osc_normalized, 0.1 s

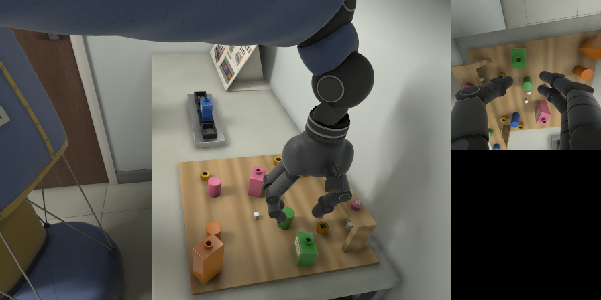R 869 -209 109, 0 1 -100, -100 -8 0, 50, tips 0 -37 176, 15 35 178, -15 36 178. Base. Camera 739 -586 531, -4 78 -62, 99 9 5

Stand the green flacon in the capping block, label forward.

[0.046, -0.063, -0.025, 0.000, 0.000, 0.000, 0.35, 0.000, 0.000, 0.000, 0.000, 0.000, 0.000, 0.000, 0.000, 0.000, 0.000, 0.000, 0.000]
